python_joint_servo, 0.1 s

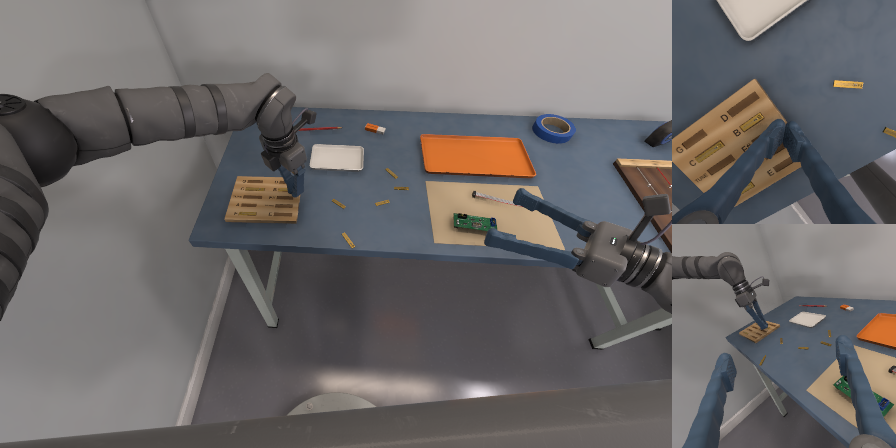R joints -45 46 35 127 137 -48 129, 393 -332 187, 69 70 -18, 69 -71 -14, 124. L joints 87 18 -105 75 -113 79 -15, 616 51 48, 8 -8 -99, -77 -63 -1, 0. Camera 93 -6 617, 58 -5 -81, -8 -100 0
right.servo_j([-0.784, 0.804, 0.618, 2.215, 2.399, -0.844, 2.255])
right.gripper.move(0.124)
left.servo_j([1.516, 0.311, -1.834, 1.310, -1.969, 1.385, -0.266])
left.gripper.move(0.000)

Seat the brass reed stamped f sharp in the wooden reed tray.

right.servo_j([-0.785, 0.804, 0.618, 2.216, 2.398, -0.842, 2.256])
left.servo_j([1.469, 0.303, -1.792, 1.471, -2.178, 1.311, 0.311])
